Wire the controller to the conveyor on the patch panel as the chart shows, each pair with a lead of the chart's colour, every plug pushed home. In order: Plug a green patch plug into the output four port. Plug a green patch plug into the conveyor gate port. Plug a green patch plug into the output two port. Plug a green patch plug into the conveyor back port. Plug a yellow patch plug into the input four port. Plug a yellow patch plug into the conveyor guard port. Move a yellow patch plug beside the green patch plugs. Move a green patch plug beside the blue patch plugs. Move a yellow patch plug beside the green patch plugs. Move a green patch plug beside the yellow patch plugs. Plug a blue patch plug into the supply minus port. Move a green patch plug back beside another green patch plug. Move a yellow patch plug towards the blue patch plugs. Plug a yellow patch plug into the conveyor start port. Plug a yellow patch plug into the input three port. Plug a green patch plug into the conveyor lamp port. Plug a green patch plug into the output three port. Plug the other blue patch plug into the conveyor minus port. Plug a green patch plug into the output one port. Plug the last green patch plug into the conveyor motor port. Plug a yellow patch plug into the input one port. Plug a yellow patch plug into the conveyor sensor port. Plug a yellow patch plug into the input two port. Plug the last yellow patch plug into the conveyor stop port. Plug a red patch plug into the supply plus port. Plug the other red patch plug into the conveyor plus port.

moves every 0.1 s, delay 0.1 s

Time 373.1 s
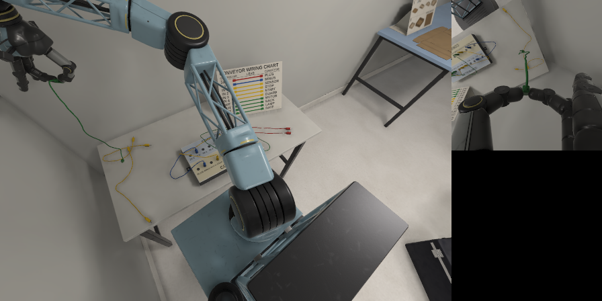C558 R365603383498600498400498497008t500482657i530602674m500513660r470594676e474576391 E463558

hold
hold
hold
hold
hold
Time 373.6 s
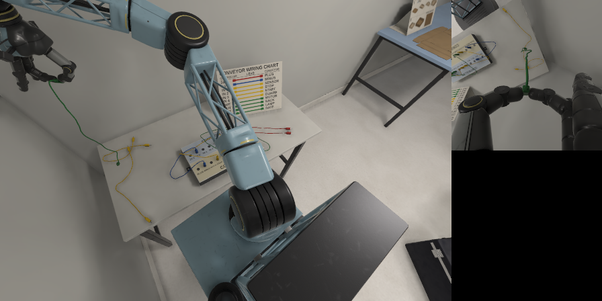C558 R365603383498600498400498497008t500482657i530602674m500513660r470594676e474576391 E463558

hold
hold
hold
hold
hold
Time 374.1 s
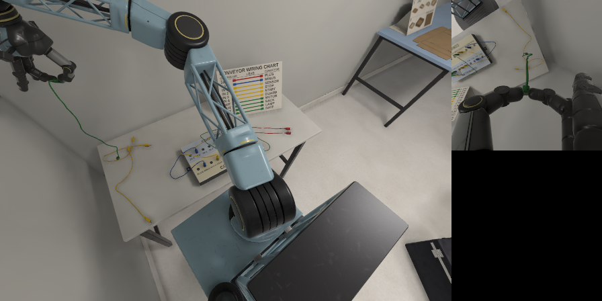C558 R365603383498600498400498497008t500482657i530602674m500513660r470594676e474576391 E463558

hold
hold
hold
hold
hold
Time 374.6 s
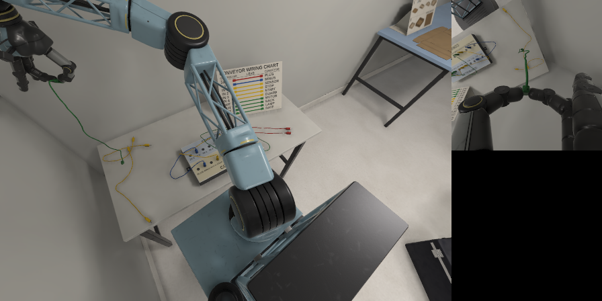C558 R365603383498600498400498497008t500482657i530602674m500513660r470594676e474576391 E463558

hold
hold
hold
hold
hold
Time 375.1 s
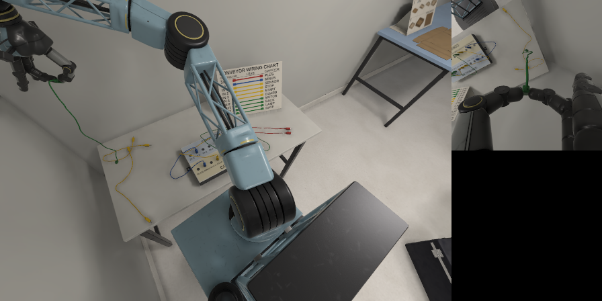C558 R365603383498600498400498497008t500482657i530602674m500513660r470594676e474576391 E463558

hold
hold
hold
Rt500506497m500491496
hold
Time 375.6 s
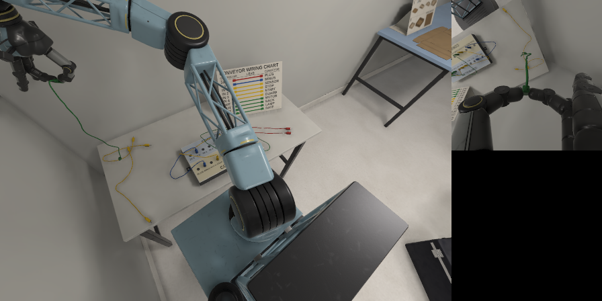C558 R365603383498600498400498497008t500482657i530602674m500513660r470594676e474576391 E463558

hold
hold
hold
R505500505e508492500
R510500510499501500500e516484500
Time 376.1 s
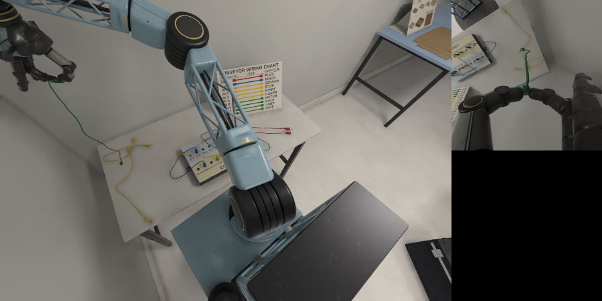C558 R365603383498600498400498497008t500482657i530602674m500513661r470594676e475575391 E463558

R518499517498502500500m500490494e524478500
R522499522497502500500t500508496i500506496m500487493e530474499
R528499528497503500500t500509495m500485491e536471498
R534499534496504500500t500510494m500483489e539477501
R542499541496505500500t500511493m500481488e541491508
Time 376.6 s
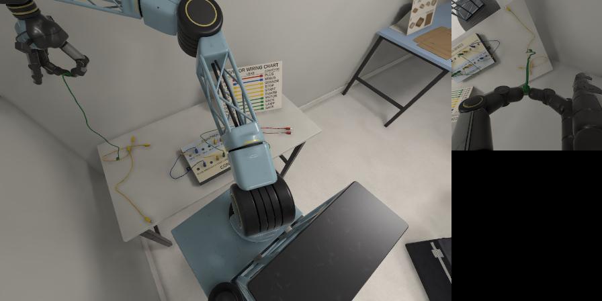C558 R376603395498600495400498501007t500482657i530603674m500513660r470594676e491562391 E463558

R547500546495505500500t500513493m500479487e543494508
R549501548494506500500e542494506
R549499547493507501500t500514493m500478487e539498507
R548499547493508501500e536506509
R549500548493508500500e532510510
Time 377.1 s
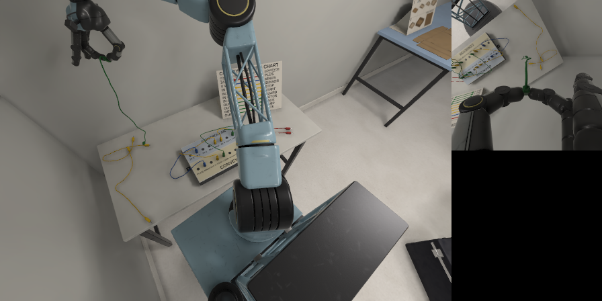C558 R400603418495599485401497512006t500483656i530603673m500513660r470594676e513561395 E463558

R549500547492508500500e528503504
R548500546492508501500e525499501
R545500542493508501500e521503502
R540500537493508501500e516510506
R533501530493508501500e513511506
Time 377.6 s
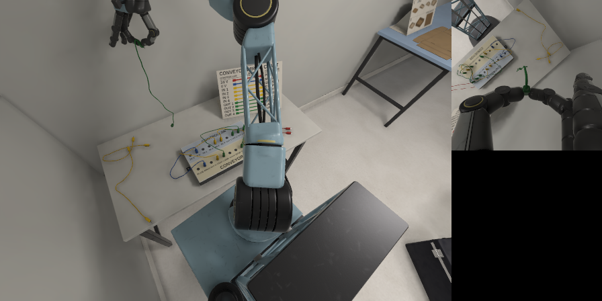C558 R425603441490596473404498526006t500483657i530603673m500513660r470594676e525564398 E463558

R527502524493507501500e510506502
R521508517494507502500t500512493m500479488e510501501
R516516512494508502500t500509495i500503498m500484492r500498501
R511528505493508502500t500506497m500489495r500497501
R508537500493508502500i500504497r500499501
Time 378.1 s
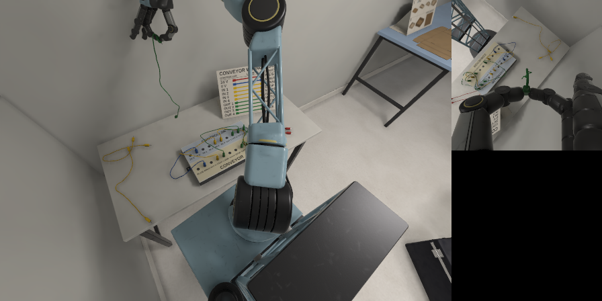C558 R437607451482591463408498540007t500483657i530603674m500513661r470593677e532569400 E463558

R510548495493508503500r500501500
R515555491494508504500t500508496m500486492e542527507
R524559487494508504500t500509495i500506496m500484491r500501499e552530504
R530559483493508504500t500510494m500482489e556530500
R537559478493508504500t500512493m500480487e562529494
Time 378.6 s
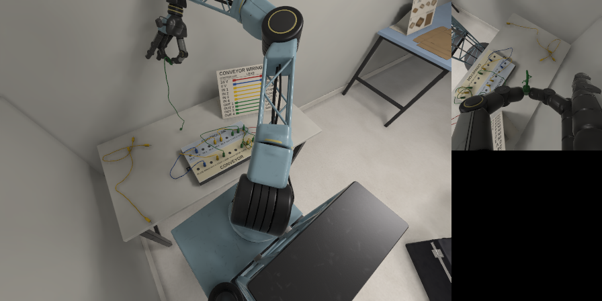C558 R444635447472585456415500552007t500483657i530601674m500513661r470594677e554582402 E463558

R542559475494508505500t500513492m500478486e565529489
R544559474494508505500t500514492m500477485e565531485
R544559473494508505500e561534483
R543560474494508505500m500477486e558536480
R543560475495508505500e554537478
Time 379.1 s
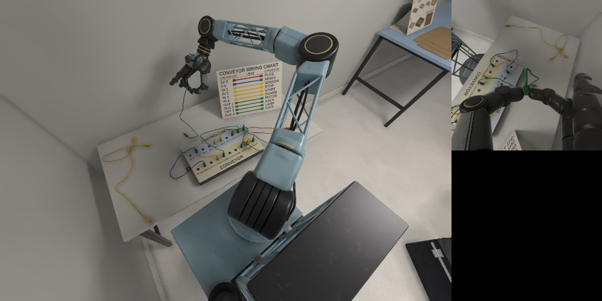C558 R465666434459577452423499564006t500483657i530602674m500513660r470594676e586598395 E463558

R542559475495507504500e550538476
R541558475496505503500e543536476
R540552476496504503500e541532473
R539543477497504503500e536526473
R535531480498504502500e530519475
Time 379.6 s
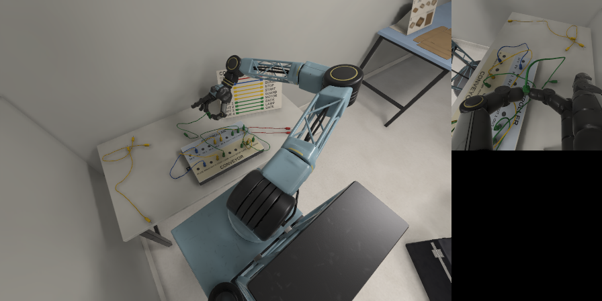C558 R487694421448570451431500572006t500483657i530602674m500513660r470594676e609615382 E463558

R528522483498503501500t500512493m500479487e523514479
R521511487t500513492m500478486e517506484
R515504491t500510494i500505497m500483490r500499501
R508500496500500500500t500507496i500504497m500487493r500498501
Rt500506497i500504497m500489495r500499501
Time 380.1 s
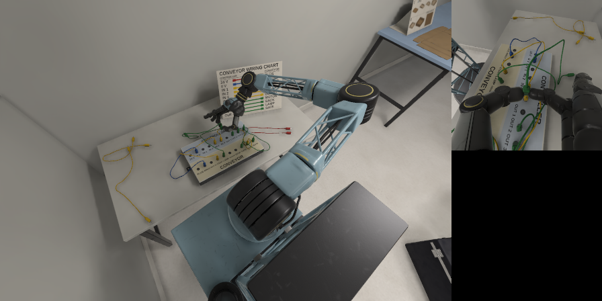C558 R498703414445568451433500575007t500483657i530603673m500513661r470594676e617620374 E463558

Ri500504498
R500499500m500489494r500501500
hold
hold
R500500500i500499501
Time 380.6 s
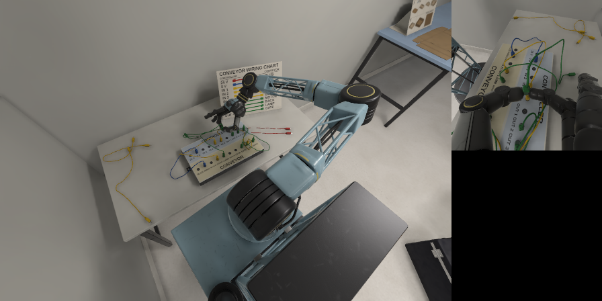C558 R499703414445568451433500575007t500483657i530607671m500513661r470594677e617620374 E463558

hold
hold
Ri500501499r500500499
R501500501
R508502508
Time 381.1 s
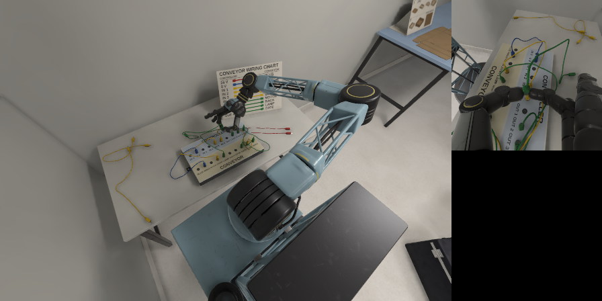C558 R499703414445568451433500575007t500483657i530606672m500513661r470593677e617620374 E463558

R515507515i500498501r500501500
R515524516e499518502
R511540512i500496502
R505543505t500507496i500496502m500487493
R501533502t500509495m500485491e497519502
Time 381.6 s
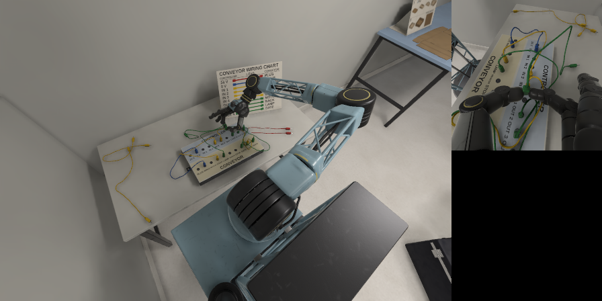C558 R505714420445568451433500575007t500483657i530603673m500513661r470595676e616628375 E463558

R500518499t500510495i500496502m500481489
Rt500512494m500479487
Rt500508496i500496502m500484491r500498501
R500500500t500507497i500496501m500488493
Ri500497501r500499500
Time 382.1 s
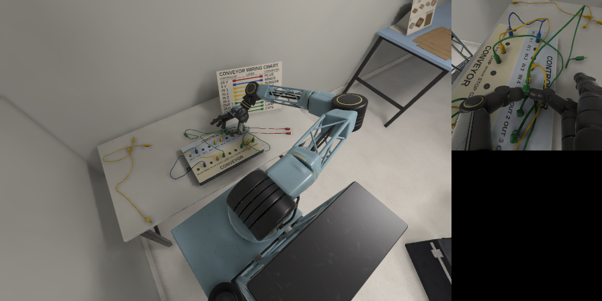C558 R505721420445568451433500575007t500483657i530598675m500512661r470594677e616632375 E463558

Ri500497501
Rm500487493r500501499
hold
hold
hold
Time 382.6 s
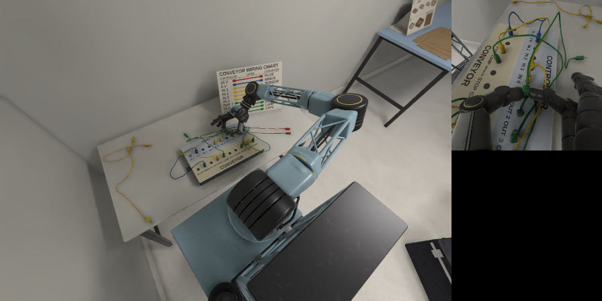C558 R505722420445568451433500575007t500482657i530595676m500513661r470594676e616632375 E463558

hold
hold
hold
hold
hold
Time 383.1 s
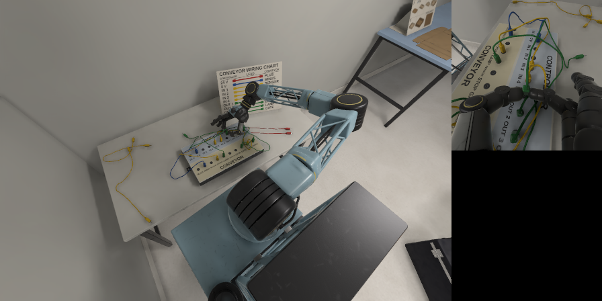C558 R505722420445568451433500575007t500482657i530595676m500513661r470594676e616631375 E463558

hold
hold
hold
hold
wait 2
R500503499
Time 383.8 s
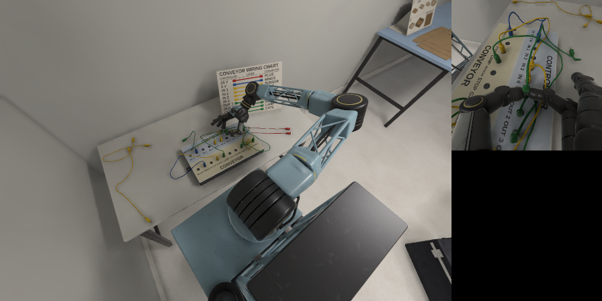C558 R505722420445568451433500575007t500482657i530595676m500513661r470594676e616632375 E463558

R499505499
R499506499
R500506500
R500505500
R500504500
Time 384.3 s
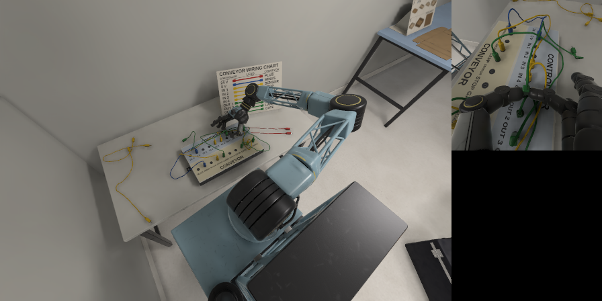C558 R505724420445568451433500575007t500482657i530595676m500513661r470594676e615633376 E463558

R500503500
R500503500
R499503500
R499503500
R500502500
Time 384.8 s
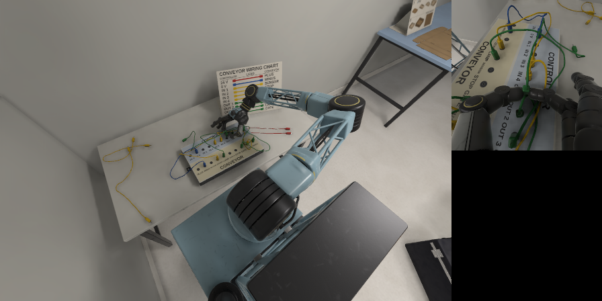C558 R505726420445568451433500575007t500482657i530595676m500513661r470594676e615634376 E463558

R500502500
R500503499
R500503499
R500503499
R500503499
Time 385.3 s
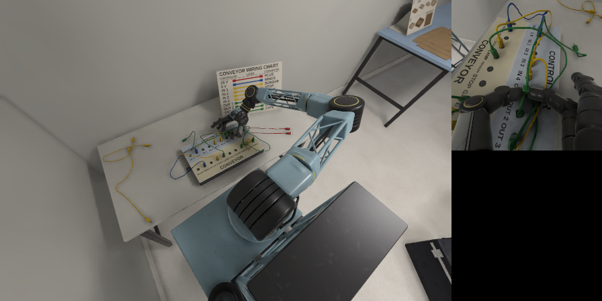C558 R505727420445568451433500575007t500482657i530595676m500513661r470594676e615634376 E463558

R500504499r500501500
R500505499t500509496m500484491
Rt500510495m500482489
Rt500512494m500480487
Rt500513493m500478486
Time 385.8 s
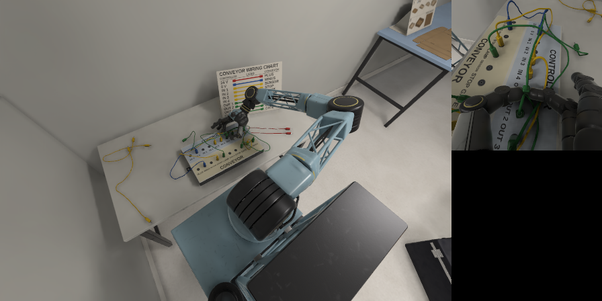C558 R505728420445568451433500575007t500483657i530595676m500512660r470595676e615635376 E463558

Rt500514492m500476484
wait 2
R499503500
R499505500
R500508499
R500510499e500509500
R499512499
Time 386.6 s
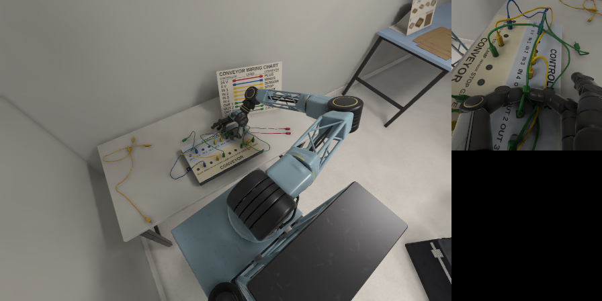C558 R505730420445568451433500575006t500483657i530595676m500512660r470595676e614636376 E463558

R499510499
R499511500
hold
hold
hold
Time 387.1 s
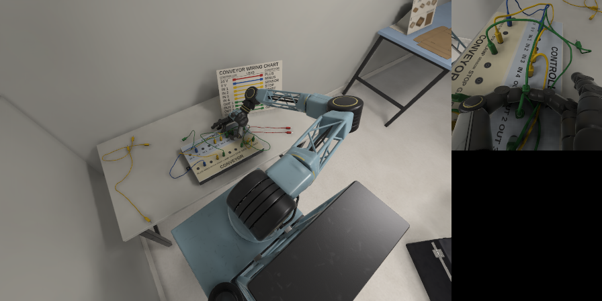C558 R505729420445568452433499575007t500482656i530595676m500512659r470595676e614635377 E463558

R499504499t500514494i500501500m500477487r500501500
R499500499t500508496i500510495m500486492r500510495
R499500499t500500499i500520488m500500498r500517491
Rt500495501i500522486m500508500r500521487
Ri500519487m500509501r500518488
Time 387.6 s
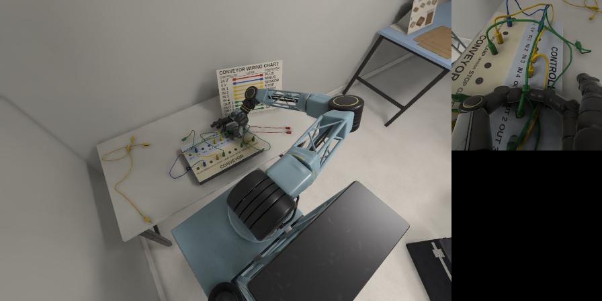C558 R505729420445568451433500575010t500481656i530611667m500514659r470610668e614634376 E463558

Rt500495502i500512491m500509501r500513490
Ri500507494m500507501r500509493
Rt500498501
hold
hold
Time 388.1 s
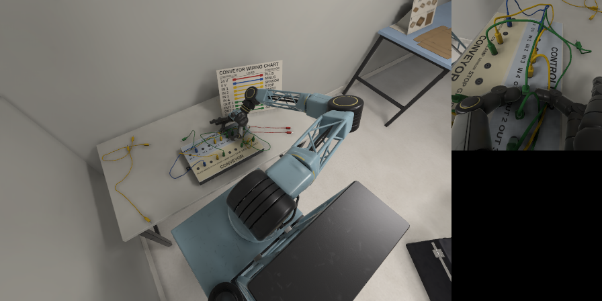C558 R505729420445568451433500575024t500477658i530624657m500524660r470624657e614635376 E463558

R504488504t500498500m500501500
R508473508e504487497
R509456513t500499500m500499500e505478496
R503447515e501471501
R482450512500497501500e490475511
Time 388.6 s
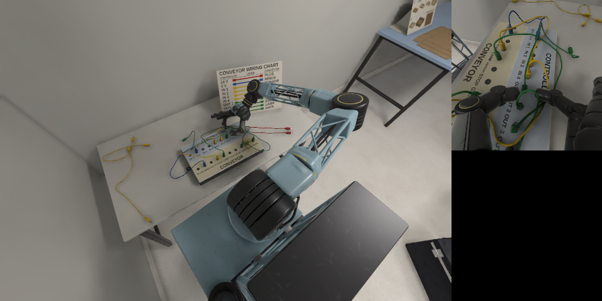C558 R507714425445568452434500575026t500475658i530624657m500524660r470625657e615627376 E463558

R459461505500495503500t500502500i500500501m500498499r500499501
R441477500500494503500t500501500i500501500m500499500r500500499
R435493497501494503500m500499500r500500499e465506531
R432499497501493504500t500499500r500501499e461512531
R433500497501493504500
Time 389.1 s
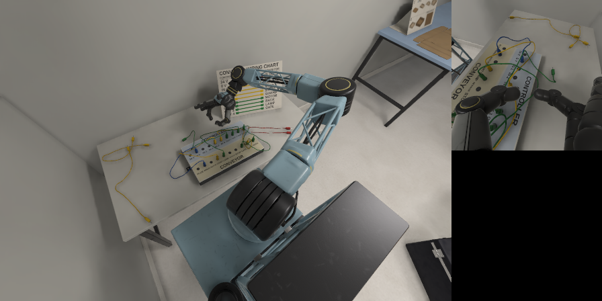C558 R480702425448566447426495567023t500476658i530625657m500522660r470624657e600624389 E463558

R433501499501494504500e455514529
R435505500501494504500e453518527
R442521501500494504500e453526523
R451537502500495503500e456531518
R466553502e465537511
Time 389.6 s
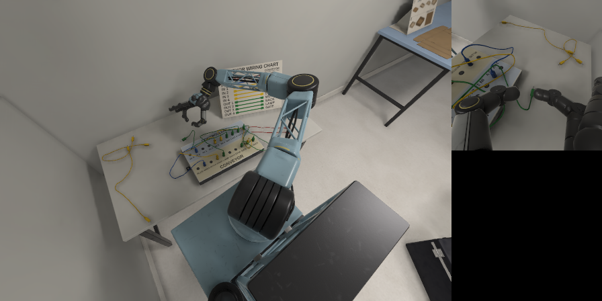C558 R448710425450563441419491558024t500475658i530625657m500522660r470625656e574635403 E463558

R481558501501499501500e477536504
R493540500
R499516500
hold
hold
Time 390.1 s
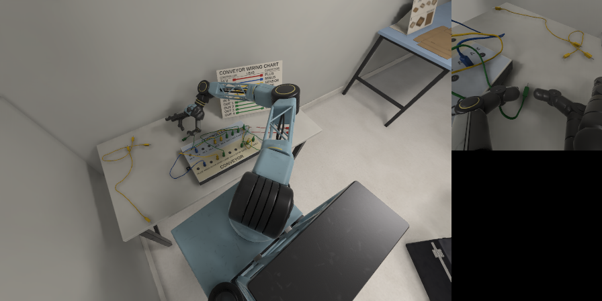C558 R443726425450563440418490557024t500475658i530625657m500522660r470625656e567645404 E463558

hold
R500501499
R500504499
R500506500
R500506500
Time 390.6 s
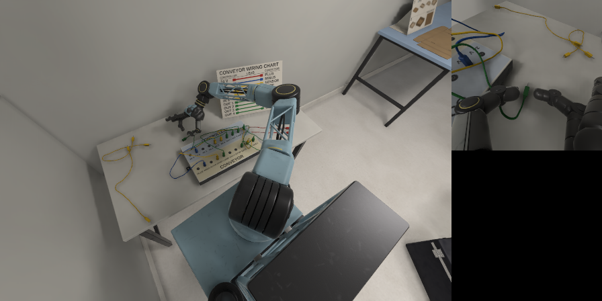C558 R443727425450564441419490557024t500475658i530625657m500522660r470625656e567645404 E463558

R500506500
R500506500
R500506500
R500506500
R500506500
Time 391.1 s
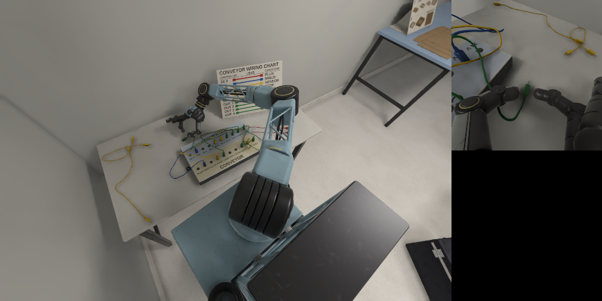C558 R443730425450564441419490557024t500475658i530625657m500522660r470625656e566647404 E463558

R500506500
R500506500
R500504500
R500502500
hold
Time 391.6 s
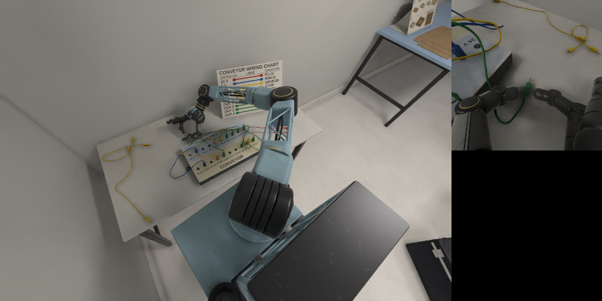C558 R443733425450564441419490557024t500475658i530625657m500522660r470625656e566648404 E463558

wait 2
R498501499
R497503498
R496504497500501500500
R496503497e501507498
R497503496e501506498
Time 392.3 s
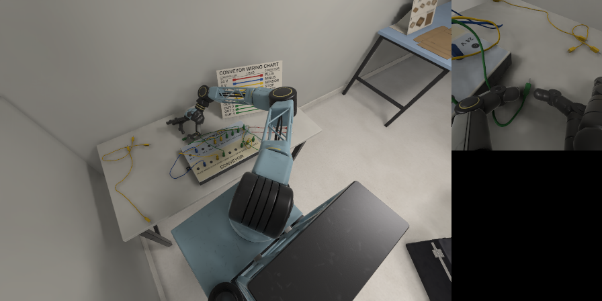C558 R442734424450564441419490558024t500475658i530625657m500522660r470625656e565649404 E463558

R497504496
R496504497
R496504497500501500500
R496503497
R497503497
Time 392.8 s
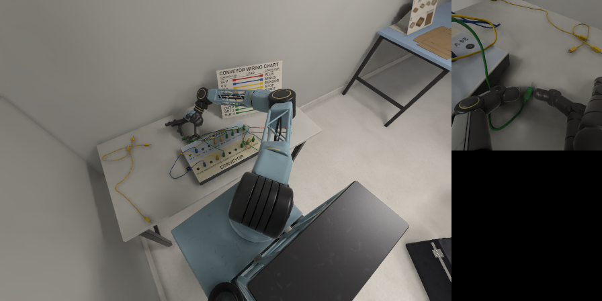C558 R440737423450564442419490558024t500475658i530625657m500522660r470625656e565651404 E463558

R498504498
R499505499
R500505500
R500506500
R500506500
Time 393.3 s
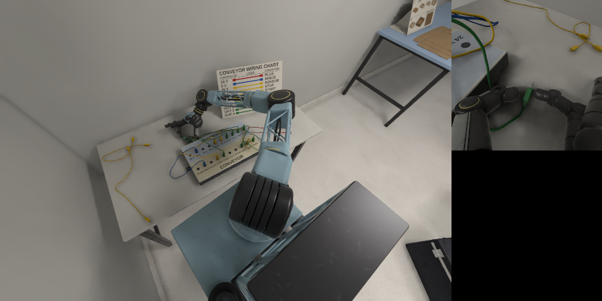C558 R439739422449564442420490558024t500475658i530625657m500522660r470625656e564652404 E463558

R499505500
R500504500
R500504499500500500500r500499501
R500505499
R500500500500500500500
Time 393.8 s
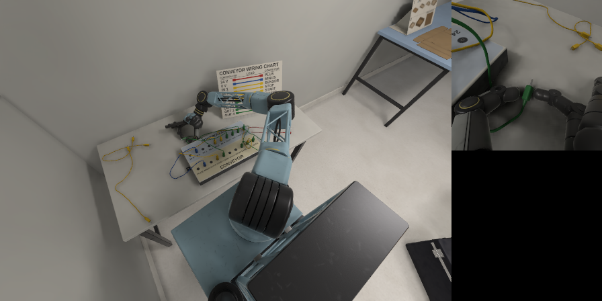C558 R439740422449564442420488558024t500476657i530625657m500522660r470626656e564653404 E463558

Rt500500501
R500500500499500499500r500498502
hold
hold
hold
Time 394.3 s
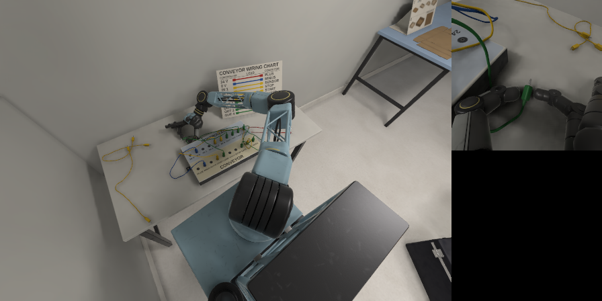C558 R439740422449564443420488558024t500476658i530625657m500522660r470625656e564653404 E463558

R501501498498500499500t500501500m500499500
R501502498498501498500t500504500m500496500r500499501
R501504498t500505500m500495500r500499501
R501505499m500495500
R501505500t500504500m500495500
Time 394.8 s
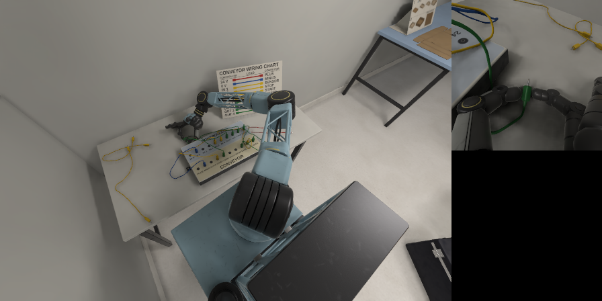C558 R439741422449564442420489559016t500479658i530625657m500518660r470628654e564653404 E463558

Rt500499500m500499500
Rt500504497i500496503m500491495r500495505
R500505500t500510495i500493506m500483490r500491508
Rt500514493i500493506m500478487
Ri500492506r500491508
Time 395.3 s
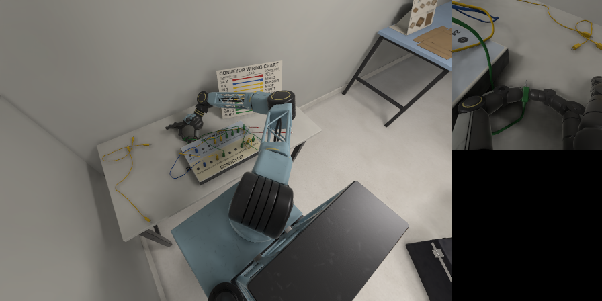C558 R439741422449564443420488558008t500481657i530619661m500512657r470627655e565653404 E463558

Ri500492506m500481489r500492507
Rt500514493i500492506m500480489
R500504500497500498500i500492505
Ri500492505
Rt500514493i500492505m500479488
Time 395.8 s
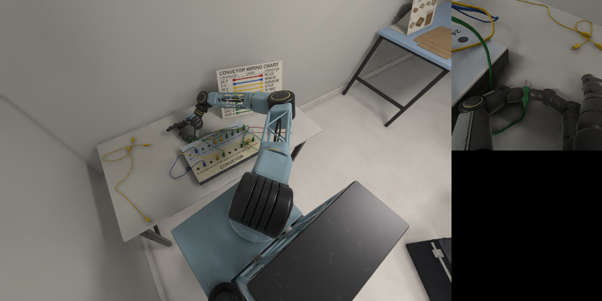C558 R439741422449564442420488558007t500482657i530607670m500513658r470627655e564653404 E463558

Ri500492505
Ri500492504
hold
hold
R501495499i500496501
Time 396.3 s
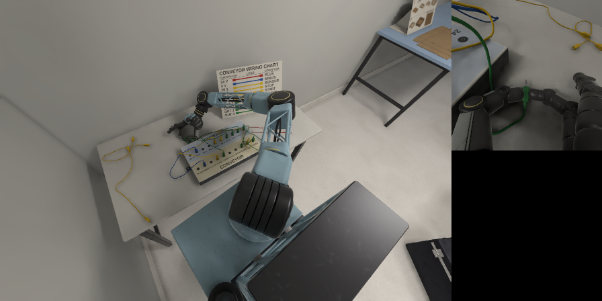C558 R439741422449564442420488558007t500483657i530597675m500513659r470627655e564653404 E463558

R500483499
R500463499t500514492i500498501m500478487r500493506e505478503
R501447499t500512494i500499501m500481490r500492506e510470502
R503439496500498499500t500509496i500498501m500486494r500492506e511464502
R505438492501494499500t500510495i500499501m500485492r500492506e505460504
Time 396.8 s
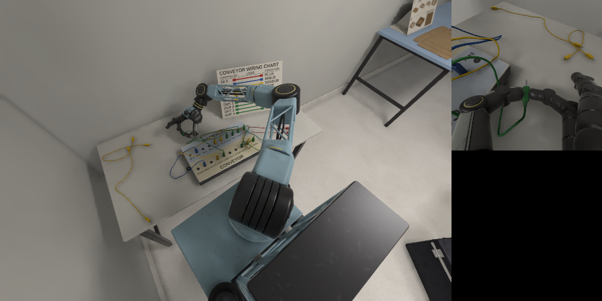C558 R440721421450564442419490558007t500482657i530594677m500513659r470615665e568641404 E463558

R507445487502487498500t500511494m500483490r500492505e497461505
R511455483504480496500t500513493i500501500m500480488r500492505e489462506
R512468482505476496500t500514492m500478487r500492505
R511481481506474496500r500492505
R511490482507473497500r500492504
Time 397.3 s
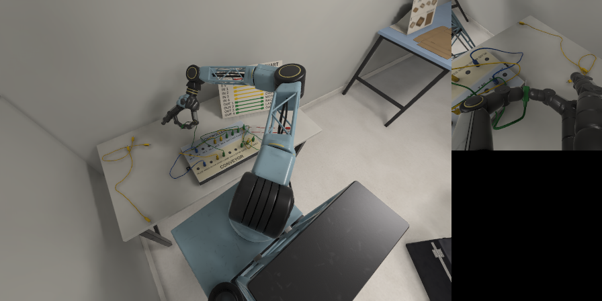C558 R446700413475572435404491528007t500483658i530594677m500513659r470603672e564621407 E463558

R511496482507472497500e477484506
R511499482507473498500e480489505
R511501483507473499500r500496502
R511501483508473500500
R510500483508473500500e486486502
